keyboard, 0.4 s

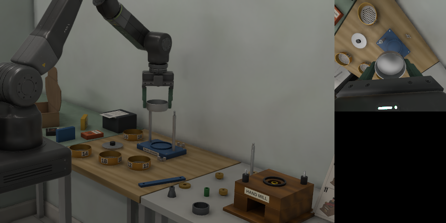R -24 476 1918, 0 100 0, 100 0 6, 80. Base. Camera 658, 1 25 97, 100 -3 0

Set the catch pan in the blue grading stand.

> d16 f85 w15 q1 x10
